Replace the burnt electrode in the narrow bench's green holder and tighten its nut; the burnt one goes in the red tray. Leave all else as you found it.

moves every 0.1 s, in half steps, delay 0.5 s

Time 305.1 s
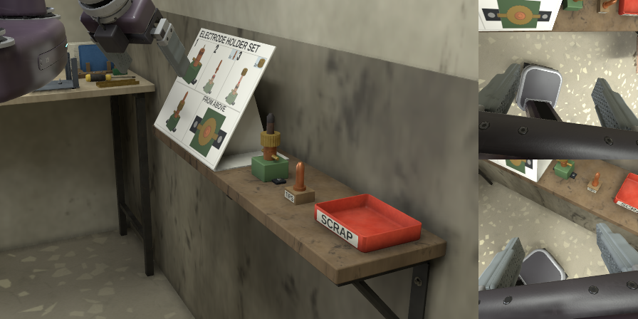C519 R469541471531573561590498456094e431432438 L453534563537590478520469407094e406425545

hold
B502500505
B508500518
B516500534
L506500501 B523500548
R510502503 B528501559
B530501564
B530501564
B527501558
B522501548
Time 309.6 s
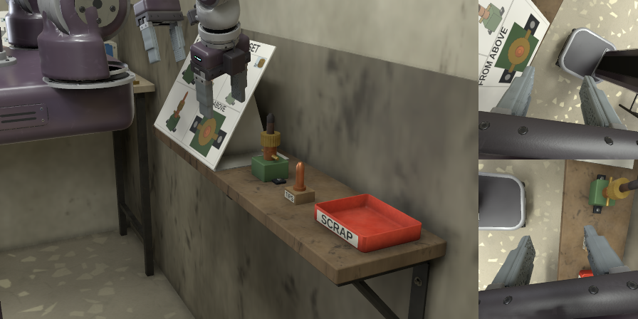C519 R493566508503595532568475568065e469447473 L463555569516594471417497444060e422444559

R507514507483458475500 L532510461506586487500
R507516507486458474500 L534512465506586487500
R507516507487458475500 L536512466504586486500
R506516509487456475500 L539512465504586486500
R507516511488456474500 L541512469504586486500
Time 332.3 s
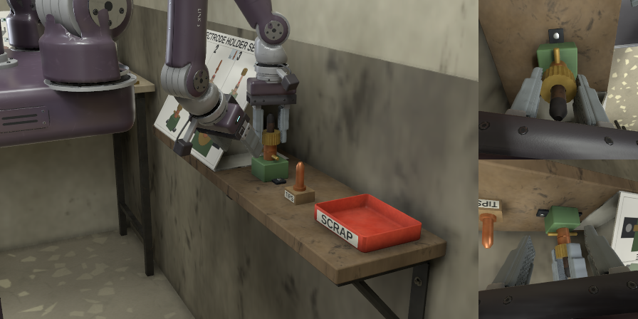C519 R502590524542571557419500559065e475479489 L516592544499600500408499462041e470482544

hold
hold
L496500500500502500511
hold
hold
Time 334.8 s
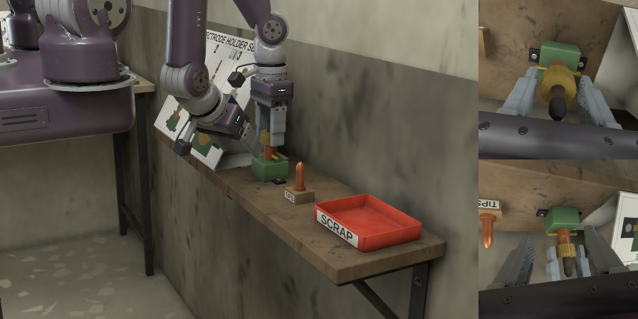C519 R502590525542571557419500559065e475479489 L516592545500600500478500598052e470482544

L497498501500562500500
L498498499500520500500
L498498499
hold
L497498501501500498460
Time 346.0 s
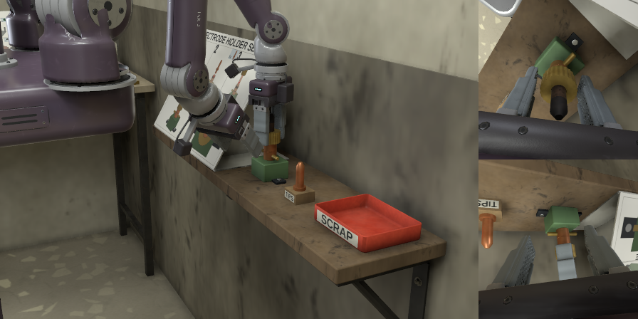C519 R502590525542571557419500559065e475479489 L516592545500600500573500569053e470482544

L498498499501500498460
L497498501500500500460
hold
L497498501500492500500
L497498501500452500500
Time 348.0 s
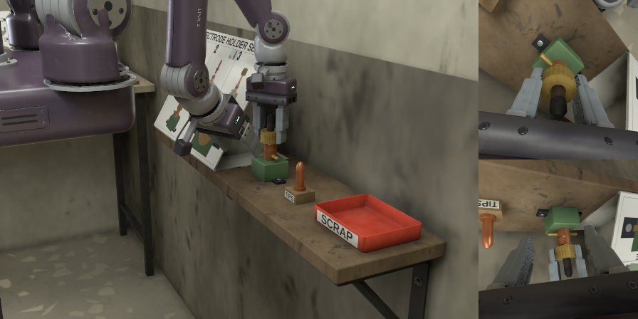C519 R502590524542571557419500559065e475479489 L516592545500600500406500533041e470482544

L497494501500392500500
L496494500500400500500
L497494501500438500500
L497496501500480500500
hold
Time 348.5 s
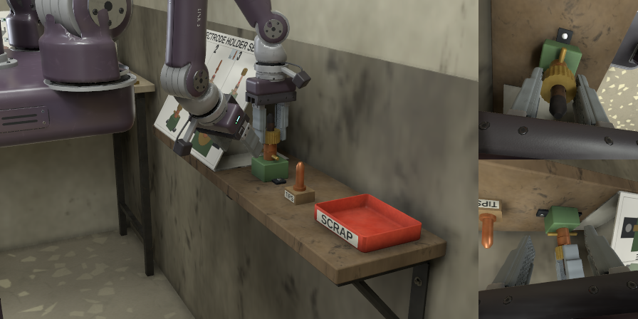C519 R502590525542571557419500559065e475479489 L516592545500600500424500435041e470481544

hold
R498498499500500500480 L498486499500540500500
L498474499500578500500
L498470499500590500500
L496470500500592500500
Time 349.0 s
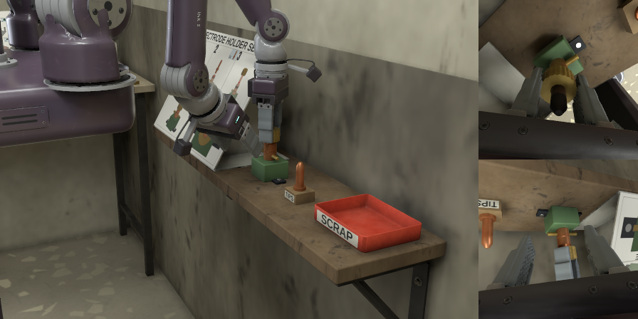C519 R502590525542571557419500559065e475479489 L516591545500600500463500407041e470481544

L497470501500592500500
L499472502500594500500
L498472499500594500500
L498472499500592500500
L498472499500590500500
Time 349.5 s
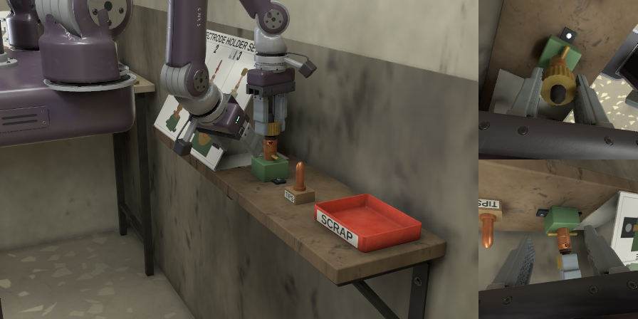C519 R502590524541571557419500559044e475479489 L516586545500600500415500448041e468477544

L497470501500592500500
L494464498500592496500
R499498502 L489458495498590489500
R506494513 L475458498495588478500
R516488527 L464460505493582467500
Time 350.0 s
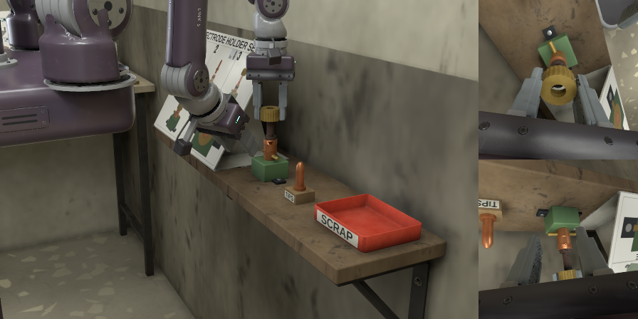C519 R502590524541571557419500559045e475479489 L516578545501600500406501534041e465473544

R522486536 L456468517495572464500
R526484538 L453480522499564464500
R529482540 L452484524502560463500
R529484540500498500500 L452484524506558461500
R526484540 L453482522507556459500
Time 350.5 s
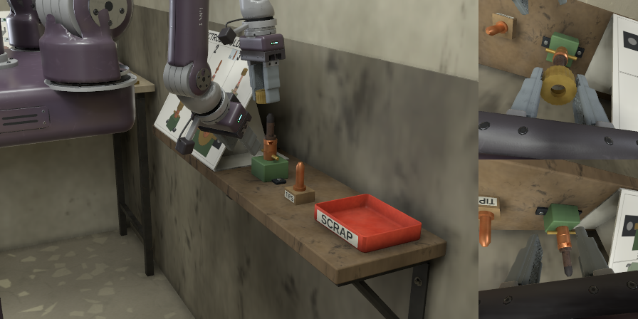C519 R504589527541571557419500559045e475479489 L511568544516598492464513592041e454461546

R526486538 L454484521508552460500e431510511
R525490535 L458484518512546463500e463494514
R524496529 L474490512510530473500e484490511
R520498524 L491496504505512489500e497496505
R512500515 Le502498501
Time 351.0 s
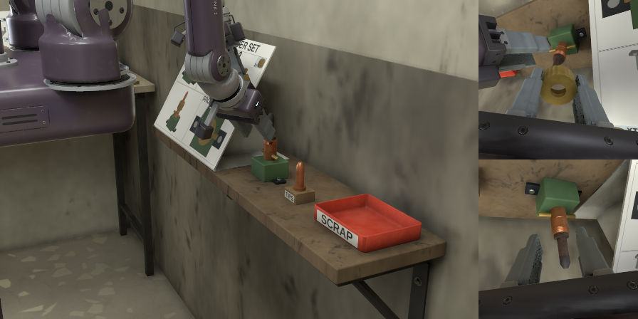C519 R512585539541571557418500558045e476477492 L499564551542588477525513596041e430461550

hold
hold
hold
hold
hold
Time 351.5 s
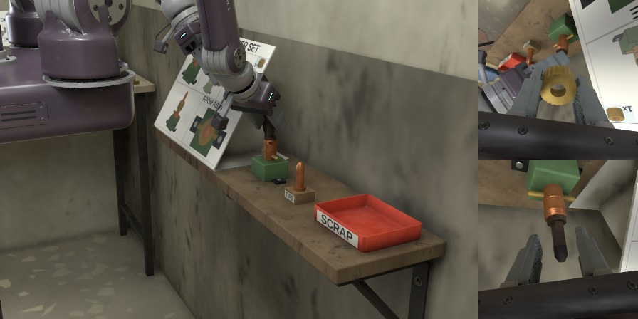C519 R518585547541571557418500558045e478478495 L493562554553580471547500588041e425460552

hold
L498498496
R497496498
hold
hold
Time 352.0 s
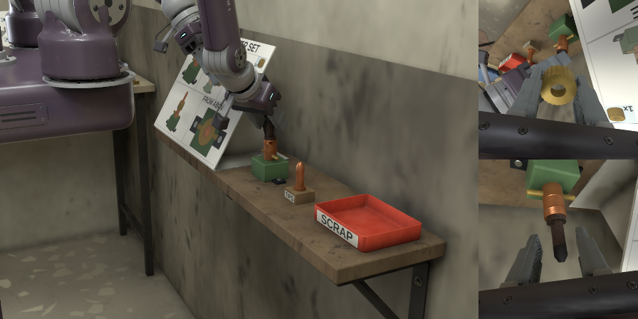C519 R518584547541571557419500558045e478478495 L493562554553580471547500588041e425460552

hold
R499498497500500500460
R499498497500500500460
R498498499501500498472
hold
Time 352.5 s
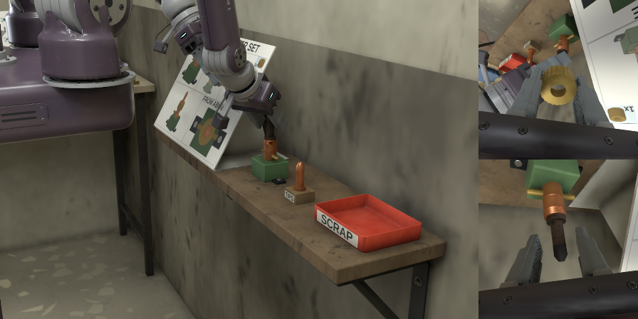C519 R517584547541571557419500558045e478478495 L493562554553580471547500588041e425460552

R498492499500500500500
R498474499
R499454497
R500444496499500497500
R504448486494492491500
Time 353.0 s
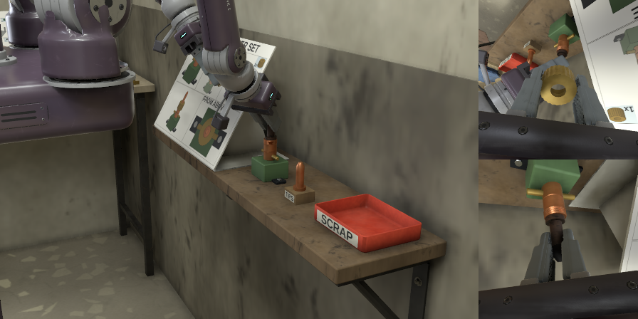C519 R517584547541571558419500558015e478478495 L493562554553580471547500588041e425460552

R524474458475472472500
R540502433460454455500
R545516422452446448500e517508466
R545520417449444449500e515514465
R545520417448442451500 Le505496503
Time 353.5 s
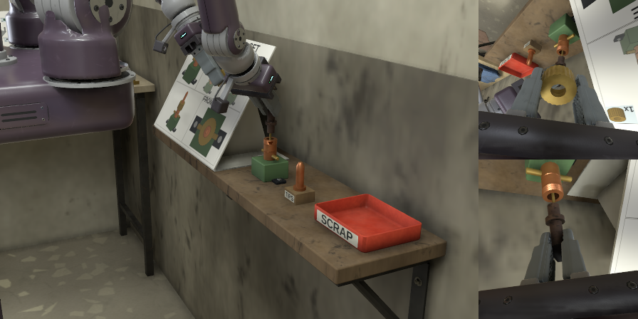C519 R518573546541571557417503556015e475469490 L492562554553580471547500588041e425460552

R545520417446442451500
R545522417443440455500
R545522417444440458500
R545524417443440459500
R545530415441440463500
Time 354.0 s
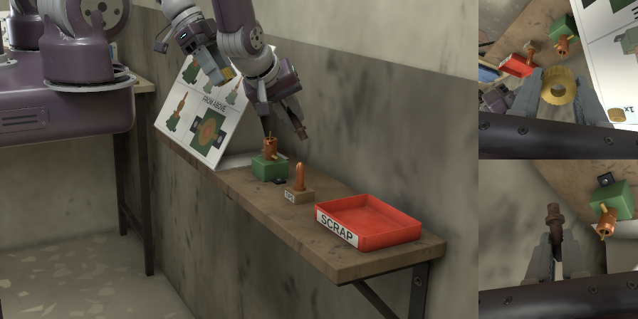C519 R530577526547574549416555497015e480470481 L493562554553580471547500588041e425460552

R545536415439438469500
R542542415440438476500
R540546419445442482500
R536544428452448486500
R529536440460458492500
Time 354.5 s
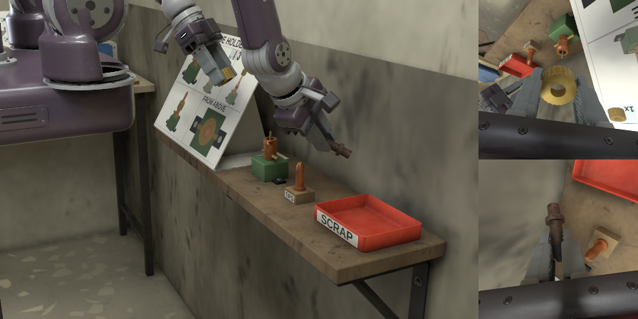C519 R543584503551577538464559428015e487476472 L493562554553580471547500588041e425459553

R520524458473470495500
R508510479486484496500
hold
hold
hold
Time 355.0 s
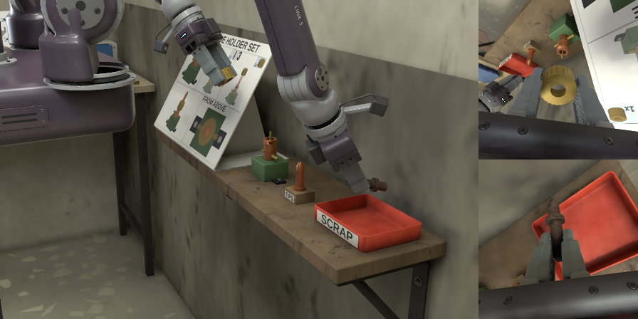C519 R554597484546585526517520404015e495485464 L493562554553580472547500588041e425459553

hold
hold
hold
R497498501
hold
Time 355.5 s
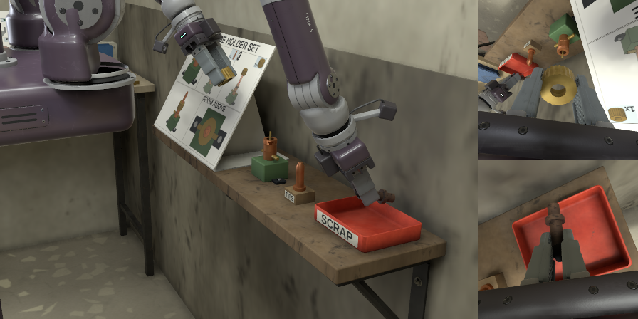C519 R555598481546586524524514404015e496487463 L493562554553580472547500588041e425459553

hold
R490512496
R484528492
R483534489
R485532490
R489528495
R496520500
R497508501
hold
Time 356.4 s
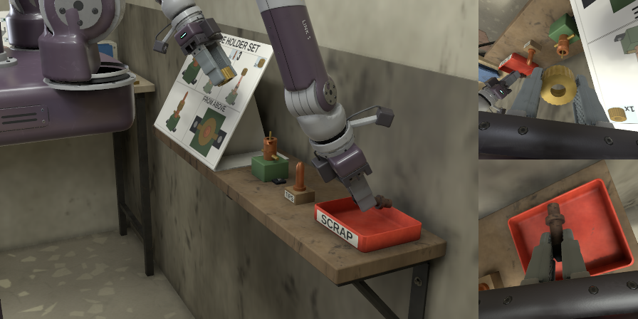C519 R553603480546586524524514404015e496491463 L493562554553580472547500588041e425459553

hold
R496502500499500502512
hold
hold
hold
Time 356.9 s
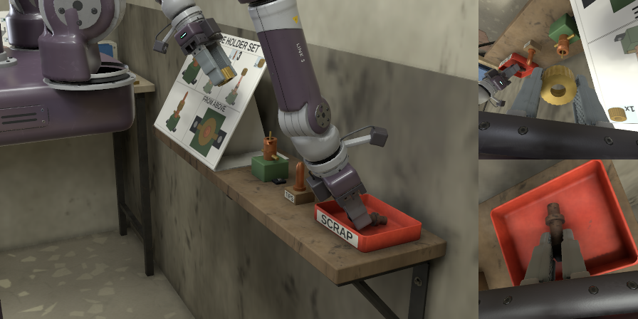C519 R552608479547585524524514404015e496495462 L493562554553580472547500588041e425459553

R498494499
R492476497
R486456496504504500500
R475452506517528506500
R466456516533552511500
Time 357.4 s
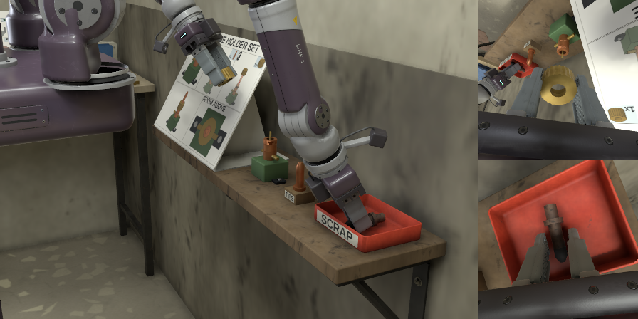C519 R552609479546586523524513404027e496496462 L493562554553580472547500588041e425459553

R463468524545566514500
R464478527552574519500
R466484528553574521500
R466486531553574521500
R465490532554572523500
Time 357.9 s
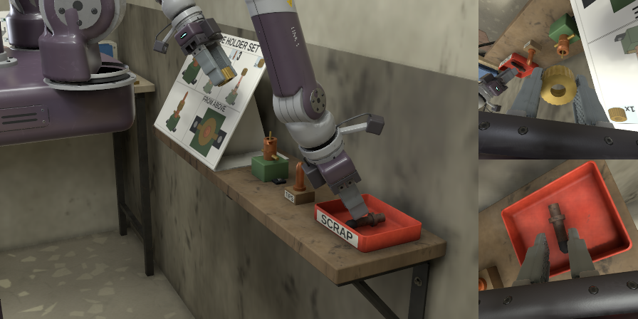C519 R548600480547585524510523403027e491486463 L493562553553580472547500588041e425459553

R466492535554570523500
R466496535556570524500
R468498536558570525500e493506522
R467500538557568526500e489508524
R467500538558566527500
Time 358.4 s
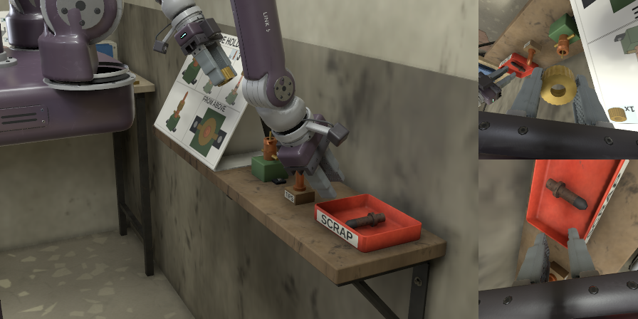C519 R539595487551581530443558441027e489481466 L493562554553580472547500588041e425459553

R468502539559566530500
R468502539559564530500
R468500536557560529500
R470500533551552528500
R483500520531530518500
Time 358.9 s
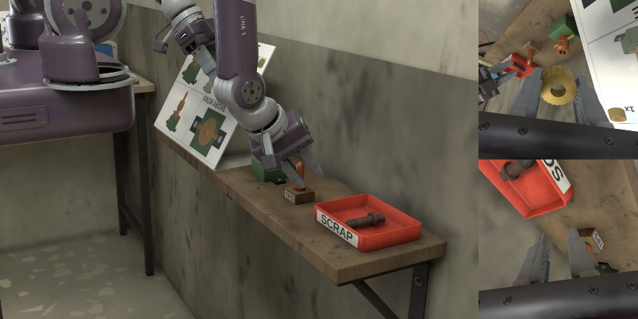C519 R530594497555576536416550522027e487482473 L493562554553580472547500588041e425459553

R494500506511510505500
hold
R498498499
R499500502500500500511
R511506509
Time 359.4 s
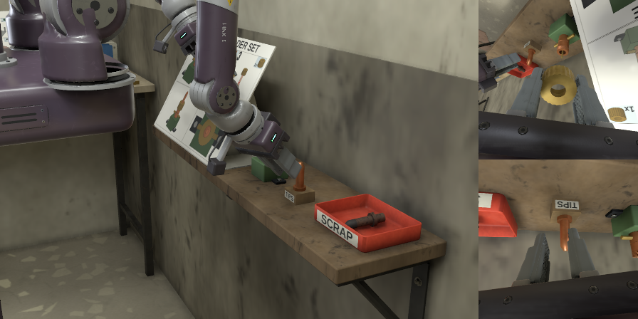C519 R522595507557571541439503579027e485485480 L493562554553580472547500588041e425459553

R523512517
R527516522
R528516523
R524512518
R518506513
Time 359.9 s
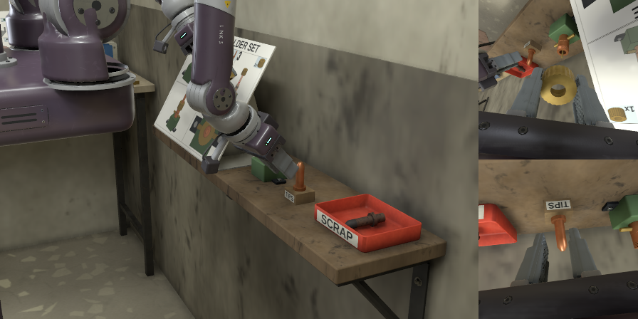C519 R523596508557571542441500581038e485486481 L493562554553580472547500588041e425459553

R508502505
R502498501
hold
hold
hold
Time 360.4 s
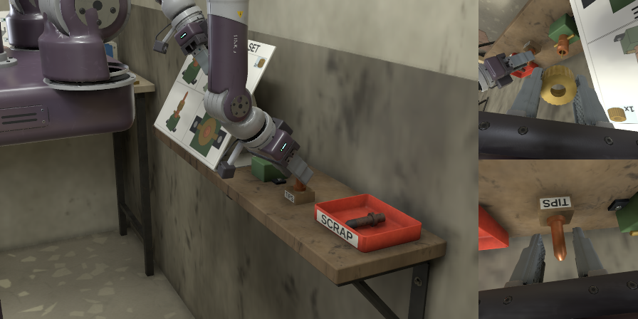C519 R530600513557571542441500581038e489490484 L493562554553580472547500588041e425459553

hold
R497498498
R498498496
hold
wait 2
R498498499500500500462
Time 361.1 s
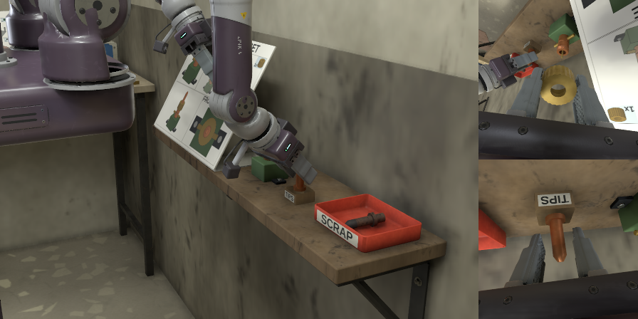C519 R531600514557571542441500581038e489490484 L493562554553580471547500588041e425459553

hold
hold
hold
R497488498
R497468498
R498448499
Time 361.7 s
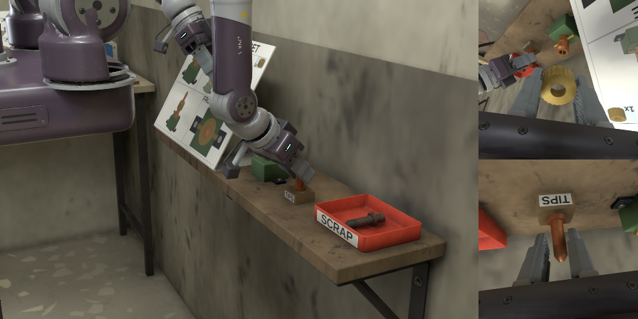C519 R531600514557571542441500580015e489490484 L493562554553580471547500588041e425459553

R498434499
R499422502500498500500
R496408507
R488410526500492500500
R476426556500484500500e463446503
R468452581500478500500
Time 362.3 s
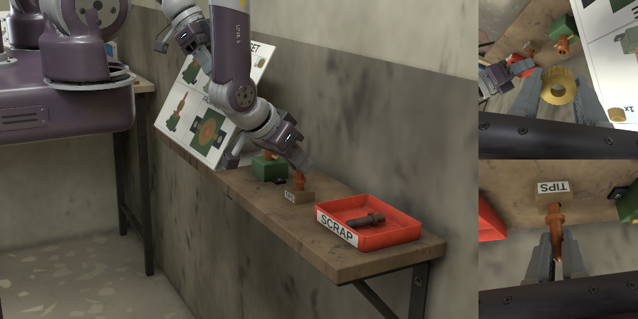C519 R531592514557571542441500581015e485481482 L493562554553580471547500588041e425459553

R462478597500474500500
R459494599503472499500
R460498593503472499500
R467508571502478501500
R479520544502486501500
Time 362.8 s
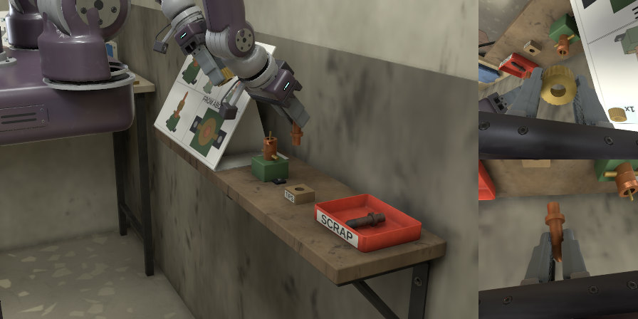C519 R527571522553571546434500575015e475465480 L493561553553580471547500588041e425459553

R489522521
hold
hold
R497498498
hold
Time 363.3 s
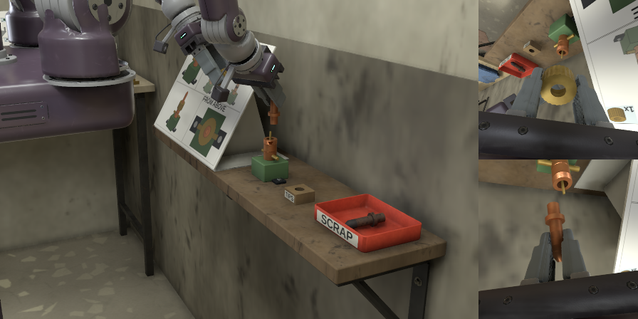C519 R518571545542571556420500560015e474468490 L493562554553580472547500588041e425459553

R499500502
R501500503
R502504501
R500506500
R498510499
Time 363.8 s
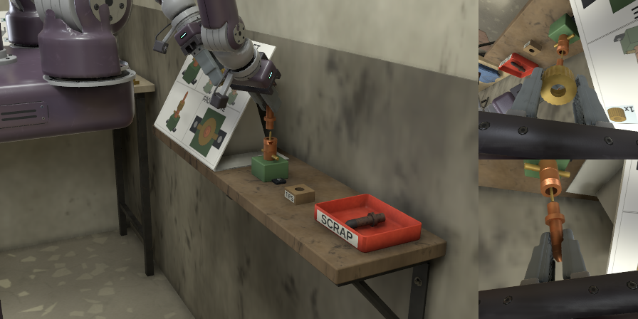C519 R517574547541571558419500558015e474470491 L493562554553580471547500588041e425459553

R497514498
R497516498
R498516499
R498516499
R498518496
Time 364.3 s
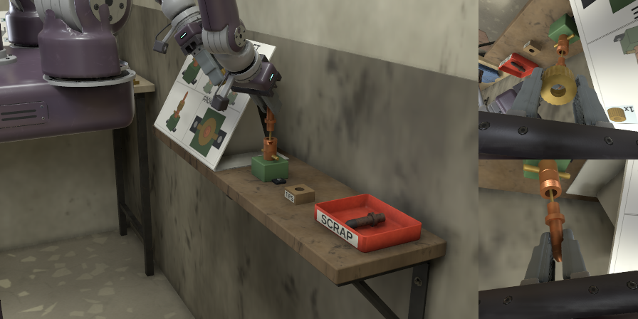C519 R518576547541571558419500558015e475471492 L493562554553580471547500588041e425459553

R497516498
R498514499
R498510499
R497508498
hold
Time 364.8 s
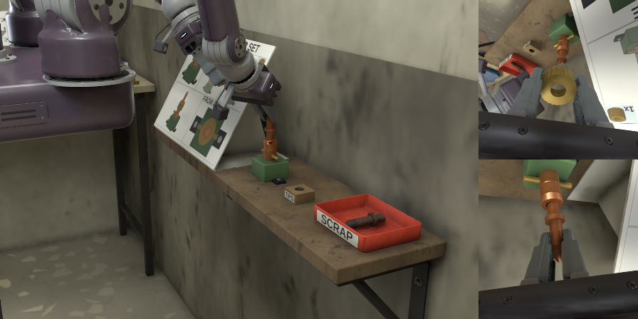C519 R518581547541571557419500558015e477475494 L493562554553580471547500588041e425459553

hold
R498502499500498500530
hold
hold
hold
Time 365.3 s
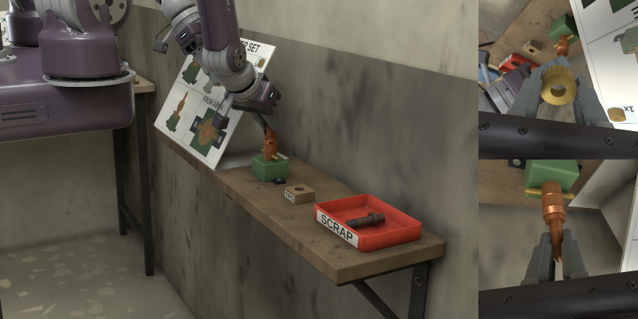C519 R518584547541571557419500558015e478478495 L493562554553580471547500588041e425459553

R492496490
R482494477
R471496460 L505500496496492507500
R460500447 L518504490492474521500
R456504439 L528508485488460530500
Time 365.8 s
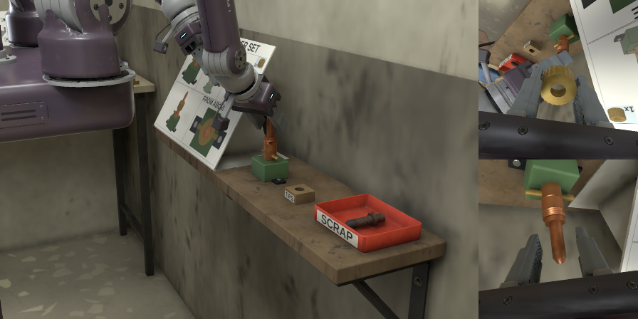C519 R518585547541571558418500558045e478478495 L493562554553580471547500588041e425459553

R451508431 L535510482486452534500
R452508434 L537510483488448535500
R455508441 L534508484489446533500
R461506449 L534506484491446532500
R470504462 L534506484493446529500
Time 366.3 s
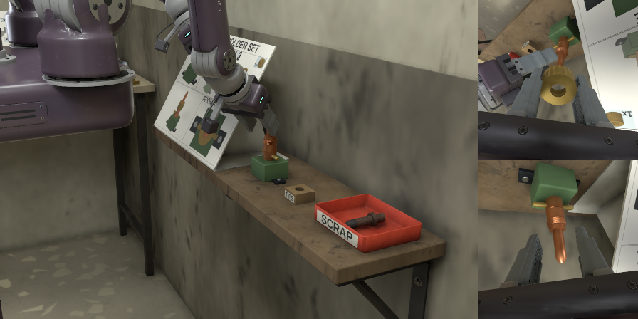C519 R510584538541571558418500558045e476476491 L495563553548584474535509593041e433457553

R478502474 L536506485497444527500
R489502488 L535506486499442528500
L532508487502440527500
R498498499 L531510489504438524500
L524514492506440520500
